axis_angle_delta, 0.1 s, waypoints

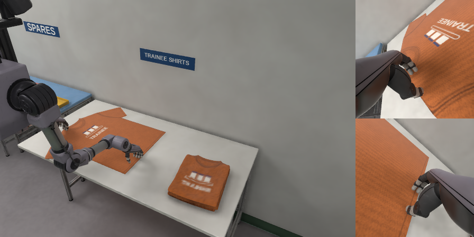R 499 -256 831, 0 0 -100, 100 -1 0, 46, tips 15 17 124, 23 77 125, 5 78 125, -14 78 122, -35 78 109. L 504 361 831, 0 0 -100, -100 1 0, 46, tips 15 -16 124, 23 -77 125, 5 -78 125, -14 -78 122, -35 -78 109. Base. Camera -467 -1044 1900, 76 37 -53, 45 -89 2

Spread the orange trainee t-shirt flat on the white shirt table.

right position: 0.0 0.0 -0.5; rotation: 0.03 0.00 1.00 0.5; gripper: 4.6; thumb: -0.1 0.0 0.0; index: 0.0 0.1 0.0; middle: 0.0 -0.1 0.0; ring: 0.0 0.0 0.0; little: 0.0 0.0 0.0
left position: 0.0 0.0 -0.4; rotation: 0.13 -0.16 0.98 0.6; gripper: 4.7; thumb: 0.0 0.0 0.0; index: 0.0 0.0 0.0; middle: 0.0 0.0 0.0; ring: 0.0 0.0 0.0; little: 0.0 0.0 0.0
base: 0.0 0.0 -0.1
